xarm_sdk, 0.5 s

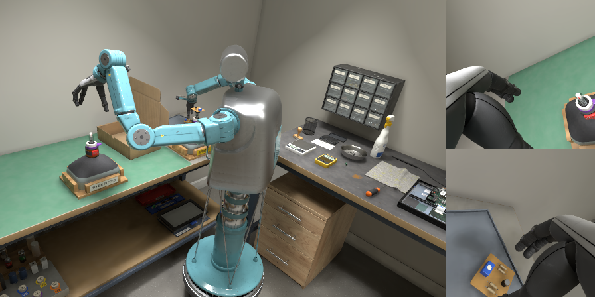R 502 -575 69, 0 -1 -100, 23 -97 1, 68, tips 15 5 124, 24 88 126, 6 88 125. L 552 352 420, 0 0 -100, -100 0 0, 96, tips 15 12 123, 21 -106 124, 4 -106 125. Base. Camera -203 1334 909, 20 -86 -47, -95 -29 12
right.set_servo_cartesian([502.2, -574.8, 68.8, 179.3, 0.3, 13.2])
right.set_gripper_position(601)
right.move_thumb(15.3, 5.3, 124.4)
right.move_index(23.8, 87.9, 125.5)
right.move_middle(6.0, 88.5, 125.3)
left.set_servo_cartesian([551.6, 351.7, 419.6, 180.0, 0.0, -90.0])
left.set_gripper_position(850)
left.move_thumb(15.2, 12.0, 123.1)
left.move_index(21.2, -105.7, 124.2)
left.move_middle(4.1, -106.2, 125.3)
base.move(0.0, 0.0, 0.0)

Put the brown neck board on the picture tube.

right.set_servo_cartesian([506.8, -576.2, 25.7, 179.0, -0.1, 13.9])
right.set_gripper_position(599)
right.move_thumb(15.4, 5.4, 124.4)
right.move_index(23.7, 88.7, 125.5)
right.move_middle(6.0, 88.7, 125.3)
left.set_servo_cartesian([551.4, 351.7, 419.7, 180.0, 0.0, -90.0])
base.move(0.0, 0.2, 0.0)
